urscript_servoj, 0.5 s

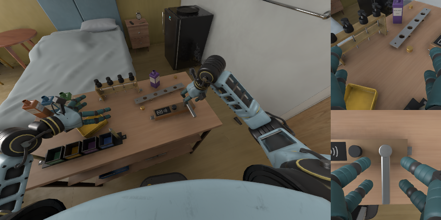R joints 37 38 -32 121 -133 109 -54, 473 -189 143, 31 4 -95, 18 -98 2, 38, tips 19 -27 131, 19 27 131, -19 27 131, -19 -27 131. L joints -26 36 26 142 -114 57 -112, 440 247 192, 76 -47 -44, -56 -82 -9, 112, tips 19 66 131, 19 -66 131, -19 -66 131, -19 66 131. Torso joints 678. Base. Camera 124 -10 567, 57 -8 -82, -14 -99 0
servoj([0.6496, 0.6667, -0.5614, 2.1087, -2.3193, 1.9033, -0.9342]) # right
rq_move(167) # right
set_thumb([0.019, -0.027, 0.131]) # right
set_index([0.019, 0.027, 0.131]) # right
set_middle([-0.019, 0.027, 0.131]) # right
set_ring([-0.019, -0.027, 0.131]) # right
servoj([-0.4538, 0.6209, 0.4523, 2.4802, -1.9911, 0.9865, -1.9613]) # left
rq_move(0) # left
set_thumb([0.019, 0.066, 0.131]) # left
set_index([0.019, -0.066, 0.131]) # left
set_middle([-0.019, -0.066, 0.131]) # left
set_ring([-0.019, 0.066, 0.131]) # left
set_torso([0.678])
set_base([0.000, 0.000, 0.0000])

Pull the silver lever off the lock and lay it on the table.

servoj([0.7316, 0.6461, -0.6492, 1.9539, -2.2473, 1.9083, -0.9493]) # right
set_thumb([0.019, -0.028, 0.131]) # right
servoj([-0.4546, 0.6201, 0.4504, 2.4785, -1.9920, 0.9845, -1.9635]) # left
set_torso([0.679])
